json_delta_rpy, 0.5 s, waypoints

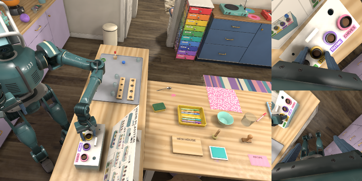R 383 -165 378, 0 0 -100, 0 -100 0, 110. L 535 94 97, 19 -8 -98, -34 -94 1, 57. Base. Camera 1055 -180 1084, -42 55 -72, 74 66 7

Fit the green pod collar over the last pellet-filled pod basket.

{"right": {"position": {"x": 0.2, "y": -0.1, "z": -0.1}}, "left": {"position": {"x": -3.6, "y": 4.2, "z": 25.9}, "rotation": {"roll": 0.2, "pitch": -0.1, "yaw": 0.5}}, "base": {"forward": -0.2, "left": -0.1, "turn_left": 0.0}}
